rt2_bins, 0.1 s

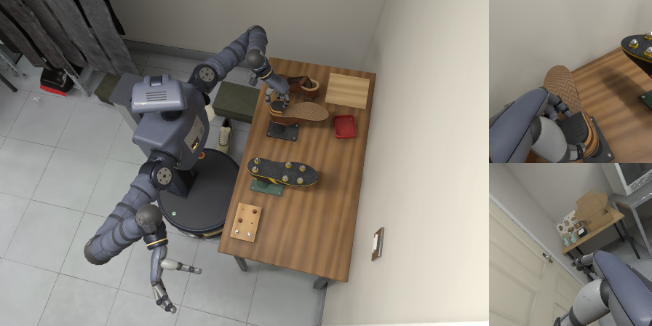R 394 -559 1301, 94 -19 -30, -22 -97 -6, 96, tips 15 -12 123, 21 106 124, 4 106 125, -13 107 122, -28 104 102. L 388 239 1019, 3 -26 -97, -99 -11 0, 29, tips 15 -15 124, 15 -75 125, 6 -43 71, -10 -40 63, -21 -39 57. Base. Camera 646 -564 2378, -20 35 -92, 93 36 -7

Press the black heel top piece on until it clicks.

0 128 128 128 128 128 128 0 128 128 128 128 128 128 128 128 128 128 128 128 128 128 128 128 128 129 128 128 128 216 128 128 128 128 128 128 128 128 128 128 128 128 128 128 128 128 128 128
